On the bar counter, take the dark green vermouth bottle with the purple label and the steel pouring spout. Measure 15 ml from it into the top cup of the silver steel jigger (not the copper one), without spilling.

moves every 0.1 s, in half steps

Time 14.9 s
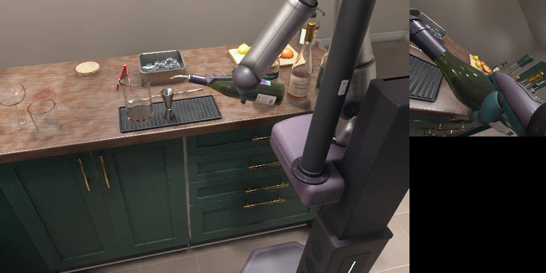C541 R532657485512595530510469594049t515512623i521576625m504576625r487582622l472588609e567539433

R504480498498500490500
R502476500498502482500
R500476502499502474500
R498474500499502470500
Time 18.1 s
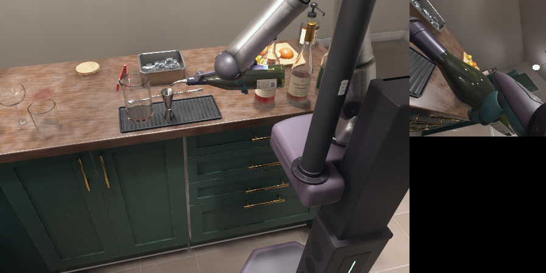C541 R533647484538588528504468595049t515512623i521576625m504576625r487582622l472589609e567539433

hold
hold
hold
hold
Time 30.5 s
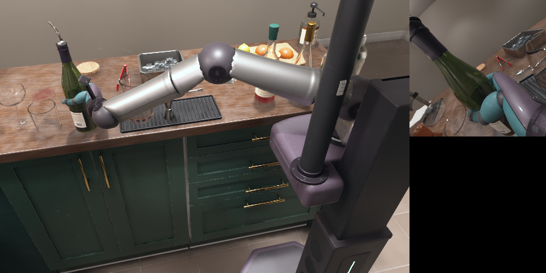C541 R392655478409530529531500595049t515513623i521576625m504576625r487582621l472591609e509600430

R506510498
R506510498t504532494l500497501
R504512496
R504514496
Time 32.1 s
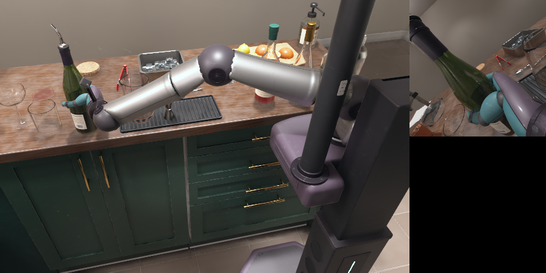C541 R393657478409529530531500595059t515507623i521582625m504580625r488587621l472593608e509601429

R502498500t501477499i500528499m500527500r500521500l500513493
Rt500481499l500510495
Rt499491499i500507499
Ri500499500
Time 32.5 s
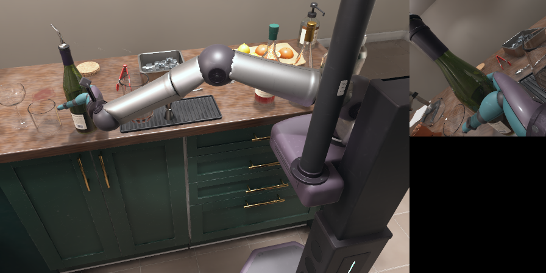C541 R393657478409529530531500595096t515486622i521605624m504605625r487606621l472604602e509601430

hold
Rt500502501i500502499m500501500
R504498498t500503501
R510494496t500504501i500503499
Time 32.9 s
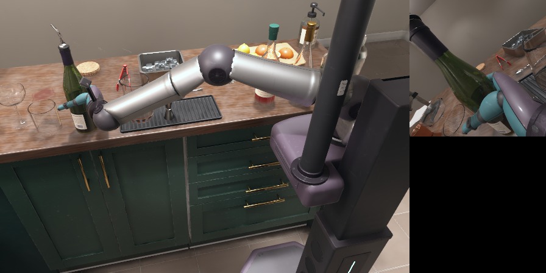C541 R393657478409529530531500595096t515486622i521604625m504606625r487606621l472605602e509601430

R518486494
R530470491t500503501i500503499
R538450487t500500501
R548426485t500499500i501500500
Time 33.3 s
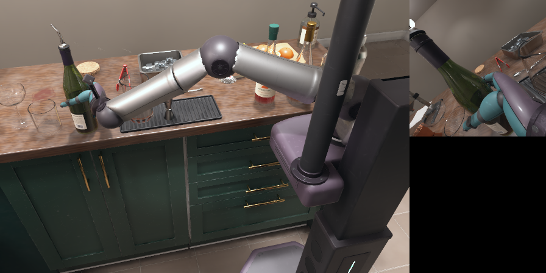C541 R397652477409529529531500595096t515489623i521607624m504606625r487606621l472605602e510596429

R554406481500500502500i500499500
R562388479502500502500
R568380477502500504500e560386481
R579378476e568386479
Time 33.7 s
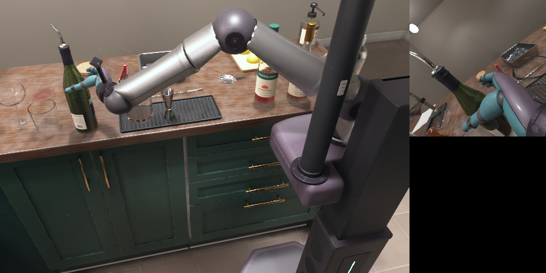C541 R405636474409528529531500595096t515488623i521606624m504606625r487606621l472605602e517579427

R585382474502500504500
R589392474
R587408474
R573430476
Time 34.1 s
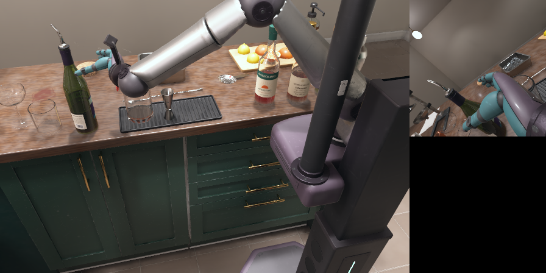C541 R418621470408526530531500595096t515488623i521606624m504606625r487606621l472605602e529563424

R556452481
R536472489
hold
hold
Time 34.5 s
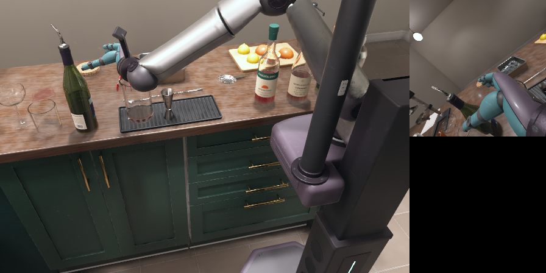C541 R423616468408526530531500595096t515488623i521606624m504606625r487606621l472605602e536556423

hold
hold
hold
hold
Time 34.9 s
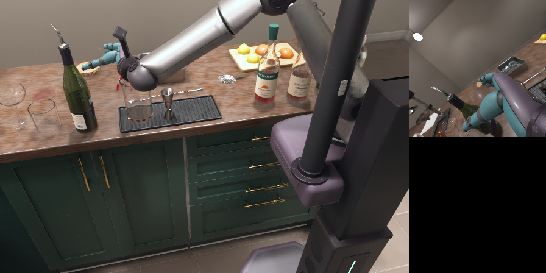C541 R423616468408526530531500595096t515488623i521606624m504606625r487606621l472605602e536556423

hold
R502498500
hold
hold
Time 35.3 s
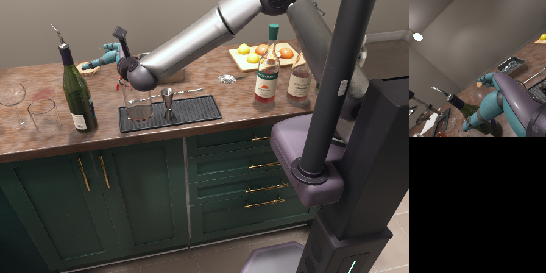C541 R423616468408526530531500595096t515488623i521606624m504606625r487606621l472605602e536556423

hold
hold
hold
hold
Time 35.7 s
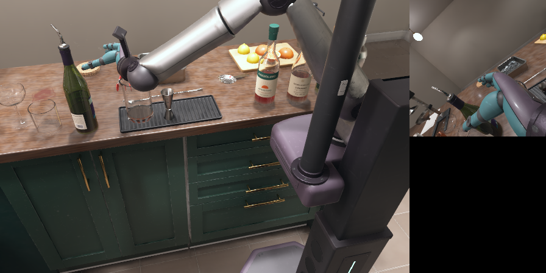C541 R423616468408526530531500595096t515488623i521606624m504606625r487606621l472605602e536556423

hold
hold
hold
hold
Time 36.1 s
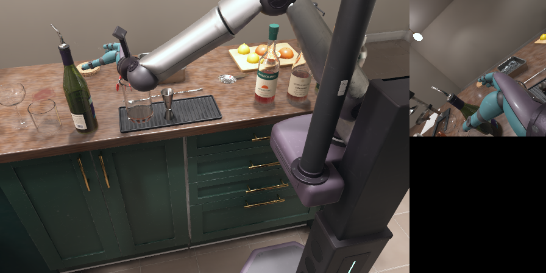C541 R423616468408526530531500595096t515488623i521606624m504606625r487606621l472605602e536556423

hold
hold
hold
hold
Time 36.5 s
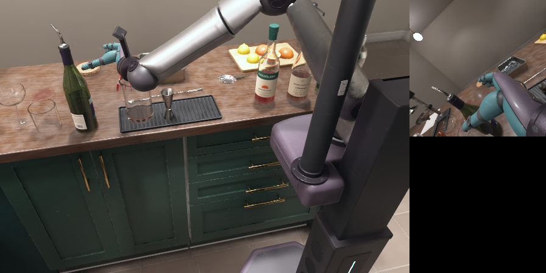C541 R423616468408526530531500595096t515488623i521606624m504606625r487606621l472605602e536556423

done
